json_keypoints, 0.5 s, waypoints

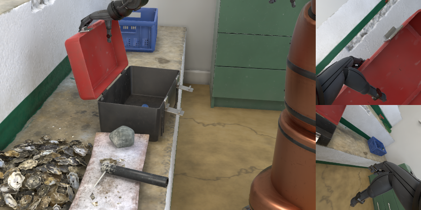R 399 -162 395, 0 0 -100, 100 0 0, 81, tips 13 -10 103, 18 89 104, 3 90 105, -11 90 102. L 714 459 290, 32 6 -95, -80 -52 -30, 81, tips 13 11 103, 18 -90 104, 3 -89 105, -10 -90 103. Camera -572 1277 667, 70 -60 -39, -64 -76 3
{"right": {"points": [398.8, -161.9, 515.0, 348.4, -162.0, 395.1, 449.0, -162.0, 395.0], "thumb": [12.5, -10.3, 103.3], "index": [17.7, 89.0, 104.3], "middle": [3.3, 89.6, 105.3], "ring": [-10.6, 89.9, 102.2]}, "left": {"points": [675.3, 452.3, 403.0, 673.5, 432.8, 274.4, 753.8, 485.4, 304.6], "thumb": [12.5, 10.7, 103.0], "index": [17.5, -90.5, 103.6], "middle": [3.1, -89.4, 104.9], "ring": [-10.1, -89.9, 102.6]}}

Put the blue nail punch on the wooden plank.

{"right": {"points": [398.7, -162.2, 515.0, 348.4, -162.2, 395.0, 449.0, -162.2, 395.0]}, "left": {"points": [646.6, 429.0, 448.1, 643.1, 407.8, 319.8, 723.8, 460.8, 348.3], "thumb": [12.3, 10.4, 102.9], "index": [18.1, -88.7, 104.1], "middle": [3.2, -90.1, 104.4]}}
